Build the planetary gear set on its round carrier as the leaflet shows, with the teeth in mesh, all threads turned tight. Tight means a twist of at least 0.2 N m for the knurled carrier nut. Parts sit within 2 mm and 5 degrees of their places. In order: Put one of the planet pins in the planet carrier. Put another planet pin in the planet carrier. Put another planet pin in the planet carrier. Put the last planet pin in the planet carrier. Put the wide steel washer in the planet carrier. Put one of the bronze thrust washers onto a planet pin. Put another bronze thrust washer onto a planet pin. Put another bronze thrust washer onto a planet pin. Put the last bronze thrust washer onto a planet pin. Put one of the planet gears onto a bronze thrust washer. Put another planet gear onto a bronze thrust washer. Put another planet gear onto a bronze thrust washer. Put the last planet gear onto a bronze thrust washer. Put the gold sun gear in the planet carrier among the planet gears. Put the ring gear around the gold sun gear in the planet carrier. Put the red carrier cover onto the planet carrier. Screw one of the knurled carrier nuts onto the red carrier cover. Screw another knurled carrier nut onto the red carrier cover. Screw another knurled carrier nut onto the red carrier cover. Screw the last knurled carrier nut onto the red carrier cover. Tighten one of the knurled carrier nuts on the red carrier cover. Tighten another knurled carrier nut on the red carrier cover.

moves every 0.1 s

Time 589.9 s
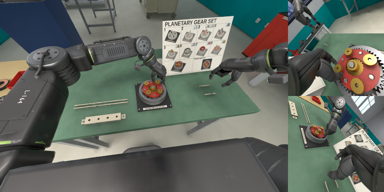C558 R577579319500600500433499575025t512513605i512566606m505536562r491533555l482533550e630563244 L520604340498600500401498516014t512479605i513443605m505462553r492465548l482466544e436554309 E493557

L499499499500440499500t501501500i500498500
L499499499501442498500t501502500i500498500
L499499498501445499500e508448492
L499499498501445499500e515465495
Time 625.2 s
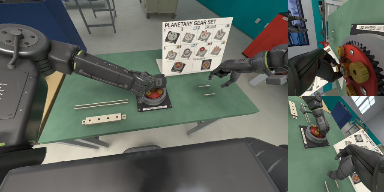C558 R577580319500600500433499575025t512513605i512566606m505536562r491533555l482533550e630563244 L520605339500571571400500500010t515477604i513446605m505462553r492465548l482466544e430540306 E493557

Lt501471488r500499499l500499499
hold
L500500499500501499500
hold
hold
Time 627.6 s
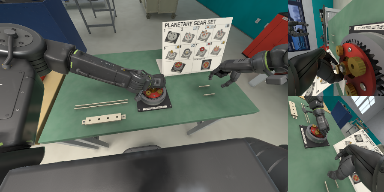C558 R577580319500600500433499575025t512513605i512566606m505536562r491533555l482533550e629563244 L520605339506571570400500508019t513483604i512439606m505463559r492466551l482467546e428539306 E493557

Lm500500502r500499503l501500504
Lm500500502
Lr500500503l500501502
L499495499m500500502l500500501
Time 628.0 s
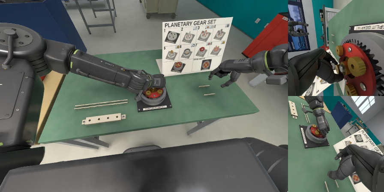C558 R577580319500600500433499575025t512513605i512566606m505536562r491533555l482533550e629563244 L520605339506571570400500508019t513483604i512439606m505463561r492466554l482467549e428539306 E493557

L499486499
L497481496500498500500r500500501
L494483490500492500500m500500501
L490489484500486500500
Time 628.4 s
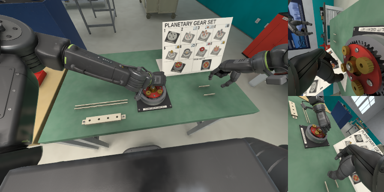C558 R577580319500600500433499575025t512513605i512566606m505536562r491533555l482533550e629563244 L519600337502571570400500503019t513483604i512439606m505463562r492466555l482467550e427535305 E493557

L487495480500482500500e504499501
L485498477500479500500
L484499476501478500500
L484500476501477500500
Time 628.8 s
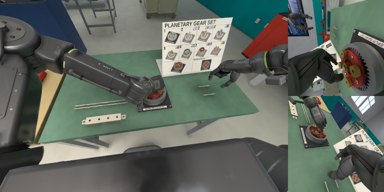C558 R577580319500600500433499575025t512513605i512566606m505536562r491533555l482533550e629563244 L513600330485571569402501478019t513483604i512439606m505463562r492466556l482467550e429536305 E493557

L484499477500477501500e520498504
L486502479500480501500e524491503
L489507484500485501500e526486501
L493513489501490500500e524488501
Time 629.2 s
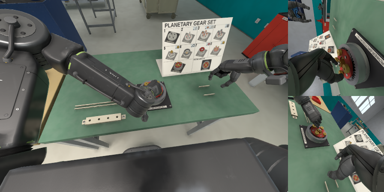C558 R577580319500600500433500575025t512513605i512566606m505536562r491533555l482533550e629563244 L508601323470571564410500457019t513483604i512439606m505463562r492466556l482467550e435534306 E493557

L496517494e520494501
L498514497500498500500
L499508499
L499503499
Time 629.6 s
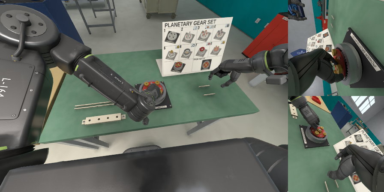C558 R577580319500600500433500575025t512513605i512566606m505536562r491533555l482533550e629563244 L508605322468571563411500455019t513483604i512439606m505463562r492466556l482467550e440533307 E493557

hold
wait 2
Lt500496501i500506500
L499499499500501501500
L498499498500506501500t500495500i500506500
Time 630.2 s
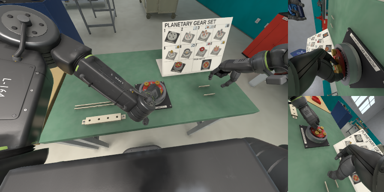C558 R577580319500600500433499575025t512513605i512566606m505536562r491533555l482533550e629563244 L508605322468571563411500455015t513481605i513443606m505463562r492466556l482467550e441533307 E493557

L498499498500511500500t500499500i501507500
L498500498500514500500t500493498i501507498
L497500499500514500500t501481494i503518493m500500498r500500498l500500498
L498499499500510500500t502470488i505528486m500500497
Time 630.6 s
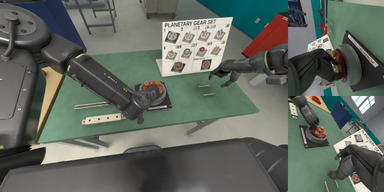C558 R577580319500600500433499575025t512513605i512566606m505536562r491533555l482533550e629563244 L508605322477571567405499468012t513479605i513445606m505463562r492466555l482467550e435532306 E493557

L499499498t503467486i506531484r500500497
Lm500500497l501500498
Lt503469487m500500497r500500498
Lr500500498l501499498
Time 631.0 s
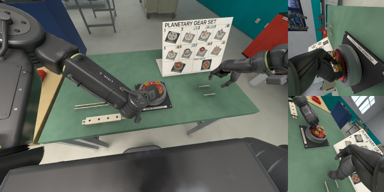C558 R577580319500600500433500575025t512513605i512566606m505536562r491533555l482533550e630563243 L508605322480571568404499472010t513477604i513446605m506463558r492466552l483467547e434532305 E493557

L500499497500501500500m500500497r500500498l500500498
L499499497500506500500e489504499
L498499497500512500500m500500498r500500498l500500498e478509497
L498499497500516499500m500500498r500500498
